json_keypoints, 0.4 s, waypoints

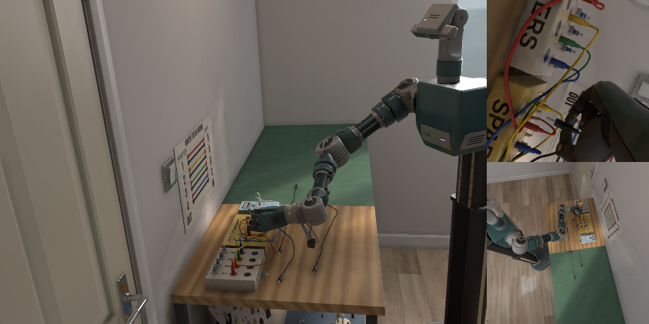R 697 -131 105, 23 -92 -32, 97 24 2, 0, tips 18 35 107, 19 55 108, 7 44 65, -10 43 57, -22 42 52. Base. Camera 1156 1234 851, -29 -89 -34, -94 33 -8
{"arm": {"points": [669.3, -20.8, 143.1, 687.5, -133.3, 104.4, 706.9, -128.6, 104.9], "thumb": [18.4, 35.0, 106.7], "index": [18.6, 55.3, 108.4], "middle": [6.5, 44.5, 64.6], "ring": [-9.9, 42.9, 57.4], "little": [-22.1, 41.7, 52.1]}, "base": [0.0, 0.0, 0.000]}

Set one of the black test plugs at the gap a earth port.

{"arm": {"points": [667.8, -16.6, 121.1, 686.3, -131.1, 88.7, 705.7, -126.2, 88.6], "thumb": [18.7, 39.1, 104.9], "index": [19.1, 50.7, 105.8], "middle": [6.5, 44.6, 64.8], "ring": [-10.1, 43.1, 56.5], "little": [-21.8, 41.7, 52.3]}}
